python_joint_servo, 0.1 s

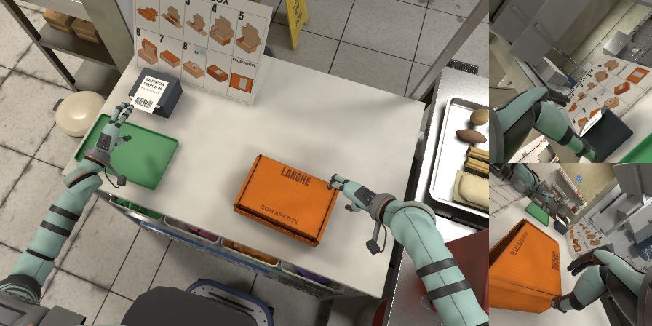R joints 41 63 -48 96 115 -44 -29, 495 -203 139, 13 23 -96, 48 84 26, 52, tips 13 7 105, 18 71 105, 4 72 105. L joints -4 32 2 96 14 1 16, 507 396 112, 82 -1 -58, -58 1 -82, 81, tips 13 11 103, 18 -88 104, 3 -90 105. Torso joints 355. Base. Camera 182 -89 978, 35 15 -93, 36 -93 -2
right.servo_j([0.722, 1.107, -0.844, 1.680, 2.000, -0.770, -0.506])
right.gripper.move(0.052)
right.move_thumb(0.013, 0.007, 0.105)
right.move_index(0.018, 0.071, 0.105)
right.move_middle(0.004, 0.072, 0.105)
left.servo_j([-0.062, 0.552, 0.028, 1.670, 0.251, 0.025, 0.284])
left.gripper.move(0.081)
left.move_thumb(0.013, 0.011, 0.103)
left.move_index(0.018, -0.088, 0.104)
left.move_middle(0.003, -0.090, 0.105)
torso.move(0.355)
base.move(0.000, 0.000, 0.000)

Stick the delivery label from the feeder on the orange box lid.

right.move_thumb(0.013, 0.008, 0.105)
right.move_index(0.018, 0.072, 0.105)
left.servo_j([-0.001, 0.514, 0.015, 1.534, 0.215, 0.111, 0.246])
left.move_index(0.018, -0.089, 0.104)
